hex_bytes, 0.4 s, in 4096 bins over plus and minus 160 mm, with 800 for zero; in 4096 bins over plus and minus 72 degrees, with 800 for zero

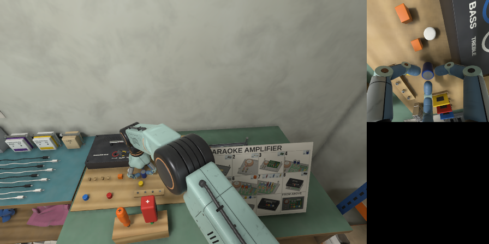R -187 722 472, 1 100 0, 71 0 70, 32, tips 0 -24 132, 21 12 132, -20 12 132. Base. Camera 762, 0 66 75, 100 0 0

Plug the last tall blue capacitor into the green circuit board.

800800800800800800D888008538017CE7E68008287E6801800800800
